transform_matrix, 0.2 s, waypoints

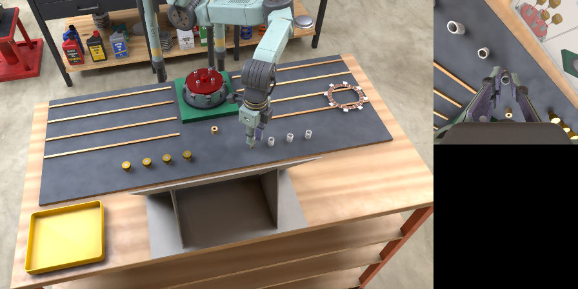R 775 105 64, 0 0 -100, 71 -70 0, 16. Base. Camera 1438 -110 926, -60 10 -79, 20 98 -3
matrix: 0.703 0.711 -0.002 0.775 0.711 -0.703 0.001 0.105 -0.001 -0.002 -1.000 0.064; gripper: 0.016
base: 0.000 0.000 0.000

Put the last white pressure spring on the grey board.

matrix: 0.704 0.711 -0.001 0.775 0.711 -0.704 0.000 0.105 0.000 -0.001 -1.000 0.044; gripper: 0.010
